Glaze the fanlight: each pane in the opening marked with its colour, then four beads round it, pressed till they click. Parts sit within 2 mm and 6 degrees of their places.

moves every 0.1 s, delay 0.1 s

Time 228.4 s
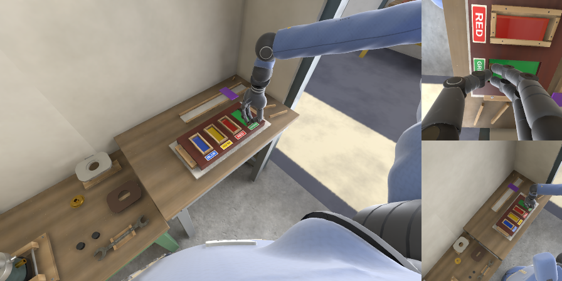C552 R551665410500600500436500577000t500489676i515508677m485507678e639535364 E487553

R499512499m500497499
R500514498i500498499m500497499
hold
hold
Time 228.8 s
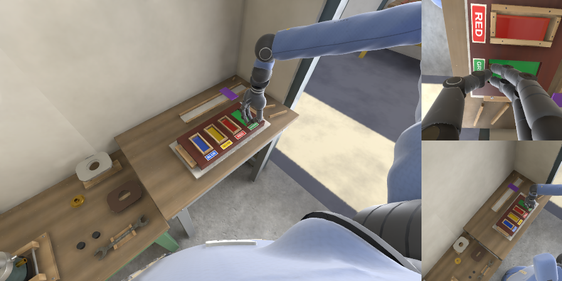C552 R551666411500600500436500577000t500488676i515507677m485507677e639536365 E487553

hold
R500506498t500503500i500499500m500498500
R499498499t500501500i500500501m500500501
R498487504500499500500t500498500i500501500m500501500
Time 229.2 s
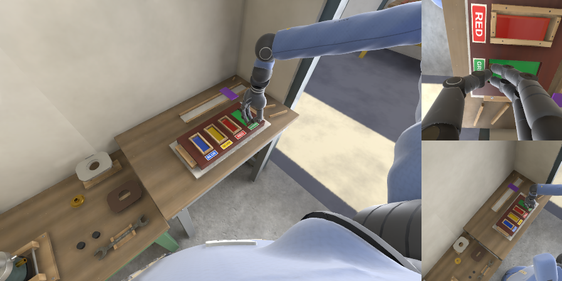C552 R551665410500600500436500577000t500488676i515508677m485507678e639536365 E487553

R497478511500495500500t500497500i500503500m500503500e498488500
R495478525500483500500t500494500i500507500m500509500e489486506
R493484538501470500500t500493500i500510500m500511500e478488513
R493492539501461500500t500494500e476489514
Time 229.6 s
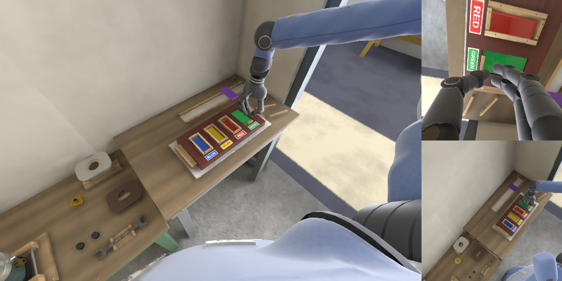C552 R549658418499600500423500564005t500484676i515512677m485512678e636531365 E487553

R493497534501458500500i500506501m500506501
R495499529501457499500
R496498528501456499500e477492512
R495497527502455499500m500501500e477490511
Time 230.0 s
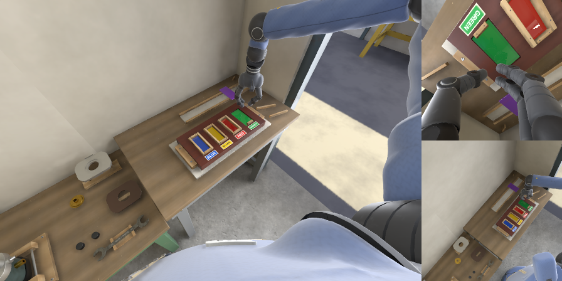C552 R547657433500600500400500506017t500479676i515519678m485519678e627527370 E487553

R493497528503454498500i500501500e475489511
R494499528505453497500e474490511
R493499530506452495500e474489510
R494498530507451493500e474489509
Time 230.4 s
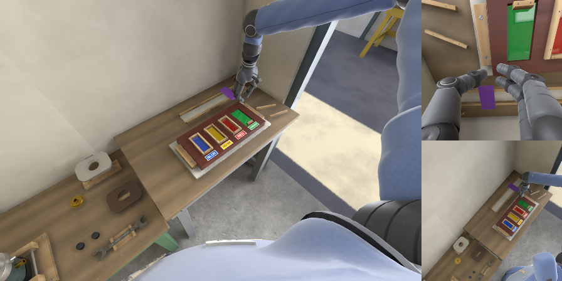C552 R545657446502600504420504440018t500479676i515519678m485520678e616521375 E487553

R493498530508449490500e471488509
R494498531509448488500e469485508
R493498531509449485500
R493498531509450482500
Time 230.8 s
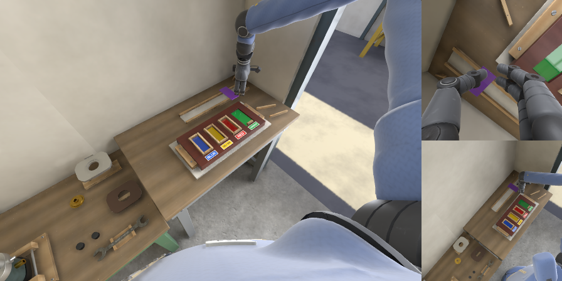C553 R542657461508598519485520403018t500479676i515520678m485520678e603514378 E487553

R493499531509451479500e460488508
R493499530508452478500e460491508
R493499528506455476500e467501508
R494499528506457474500e476511508
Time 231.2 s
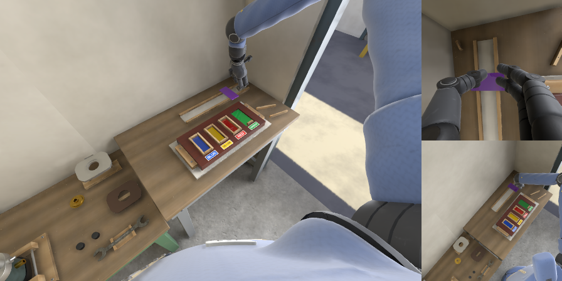C553 R540657475517591538559522423018t500479676i515520678m485520678e587508381 E487553

R495500529504459472500e479518509
R494501530503461471500e478522510
R493504535503465472500e481529510
R493509544503472476500e488546512
